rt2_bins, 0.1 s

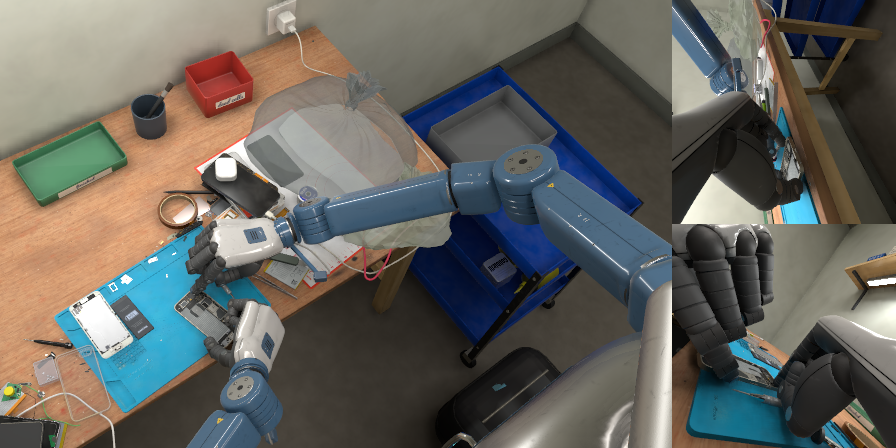R 748 126 20, 16 68 -72, 17 69 70, 0, tips 30 64 113, 24 69 177, 9 62 106, -14 57 94, -31 55 85. L 639 126 19, 73 19 -66, -26 96 -1, 38, tips 20 -24 176, 21 -105 178, 9 -62 94, -14 -59 84, -30 -58 76. Camera 178 408 1323, 35 -40 -85, -59 -79 13

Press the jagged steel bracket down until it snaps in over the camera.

0 128 128 128 128 128 135 255 128 128 128 128 128 128 128 128 128 128 128 128 128 128 128 128 128 128 128 128 128 211 128 128 128 128 128 128 128 128 128 128 128 128 128 128 128
